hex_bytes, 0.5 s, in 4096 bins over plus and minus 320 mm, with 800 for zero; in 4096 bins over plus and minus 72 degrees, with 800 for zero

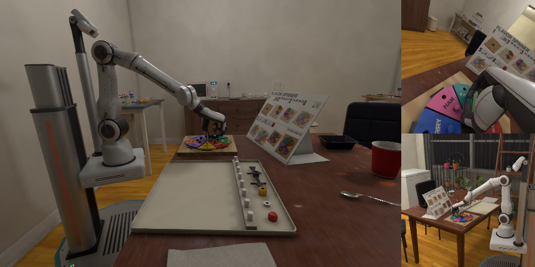R 72 306 1002, 7 99 7, 97 -9 22, 1, tips 24 48 155, 26 77 157, 9 64 89, -15 61 79, -31 60 72. Base. Camera 336, -1 26 96, 100 4 0

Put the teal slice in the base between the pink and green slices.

7FF80280981D7EA803FFF7FF7F58078028017FD800800800800800800800800800800800800
